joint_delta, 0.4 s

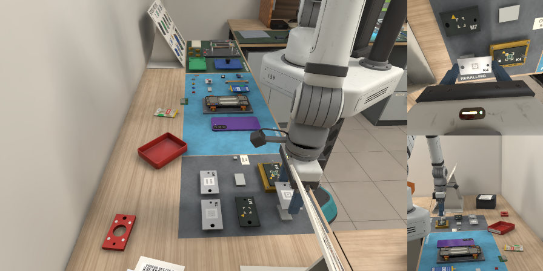R joints -36 44 117 0 19 73, 435 271 830, 0 0 -100, -59 -80 1, 77. Torso joints 562. Base. Camera 800 463 1261, -46 -66 -60, -82 58 0

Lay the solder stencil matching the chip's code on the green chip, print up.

R541454623499424428493 B500500500
